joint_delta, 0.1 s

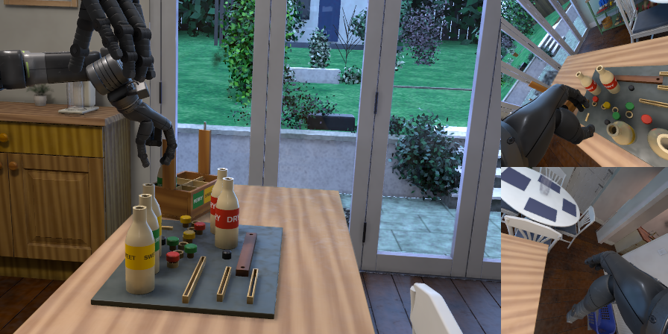R joints 114 38 -82 70 -109 94 -132, 595 -288 460, 0 0 -100, 94 -34 0, 96, tips 15 -12 123, 21 106 124, 4 106 125, -13 107 122, -28 104 102. L joints 96 43 -93 116 63 -110 123, 450 226 226, 0 0 -100, -58 -82 0, 35, tips 15 -22 124, 23 -72 125, 6 -72 125, -10 -40 66, -22 -39 59. Torso joints 325. Base. Camera 898 -899 494, -19 96 -23, 98 21 4

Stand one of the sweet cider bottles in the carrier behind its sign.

R502499501499500501500500t500500500 L540432430477538537565501t500500500i500500500m500500500r500500499l501500500 T499 B500500500
